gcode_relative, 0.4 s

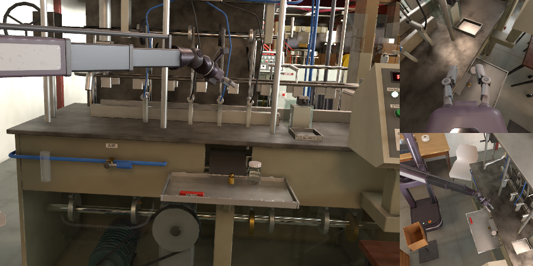R 727 764 408, 73 47 -50, 54 -84 0, 34. Camera 664 -774 548, -3 98 -21, 100 4 4

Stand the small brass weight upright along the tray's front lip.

G91 G1 X-0.1 Y0.6 Z-33.7
